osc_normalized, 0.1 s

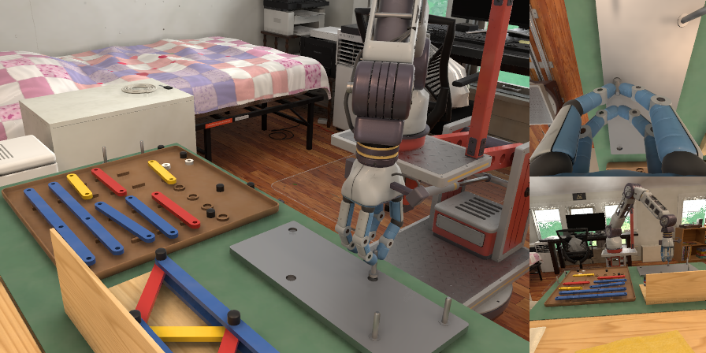R 816 353 63, 0 0 -100, 100 -1 0, 3, tips 18 -9 146, 18 9 147, -18 6 145, -18 -6 145. Base. Camera 1381 802 508, -57 -71 -42, -78 62 1

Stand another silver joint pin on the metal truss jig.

[0.000, -0.001, -0.016, 0.000, 0.000, 0.000, 1.00, 0.000, 0.000, 0.000, 0.000, 0.000, 0.000, 0.000, 0.000, 0.000, 0.000, 0.000, 0.000, 0.000, 0.000, 0.000]
